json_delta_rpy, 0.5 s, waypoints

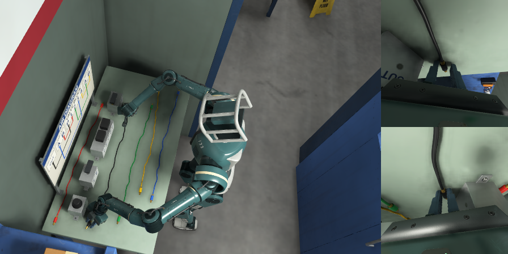R 571 -250 15, 15 -48 -87, 95 31 0, 13. L 574 453 18, 32 40 -86, -78 63 0, 28. Base. Camera 268 835 1910, -5 -49 -87, -97 -18 15

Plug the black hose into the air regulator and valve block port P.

{"right": {"position": {"x": 0.8, "y": -0.2, "z": -5.0}, "rotation": {"roll": 0.3, "pitch": 0.0, "yaw": 0.1}, "grip": 0.00}, "left": {"position": {"x": 0.6, "y": 0.0, "z": -5.1}, "rotation": {"roll": 0.1, "pitch": 0.7, "yaw": 0.0}, "grip": 0.00}, "base": {"forward": -0.2, "left": -0.1, "turn_left": 0.0}}
